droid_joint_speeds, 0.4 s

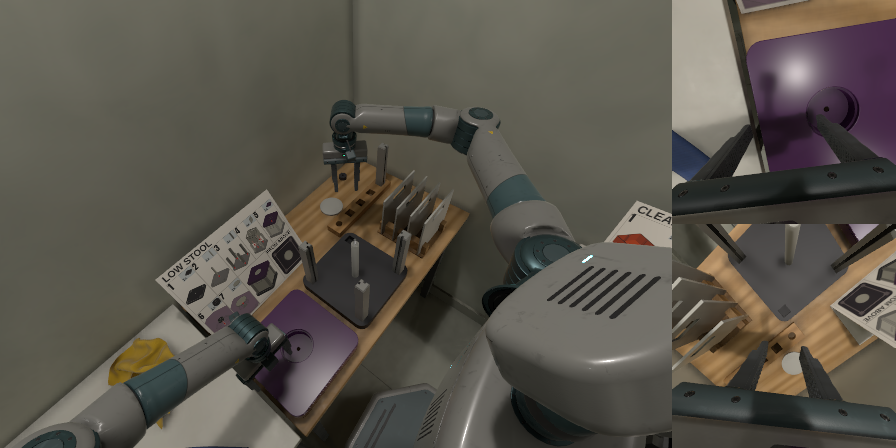R joints 83 59 -80 90 -93 93 83, 624 -449 260, -1 1 -100, 80 61 0, 54. L joints 95 23 -126 113 -101 57 -92, 501 99 95, 0 0 -100, -8 -100 0, 109. Torso joints 754. Base. Camera 186 161 1018, 39 -48 -79, -81 -58 -5

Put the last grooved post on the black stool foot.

[0.00, 0.10, 0.03, -0.58, -0.03, -0.01, -1.41, 0.58, 0.00, 0.00, 0.00, 0.00, 0.00, 0.00, 0.00, 0.15, 0.000, 0.000, 0.000, 0.000]
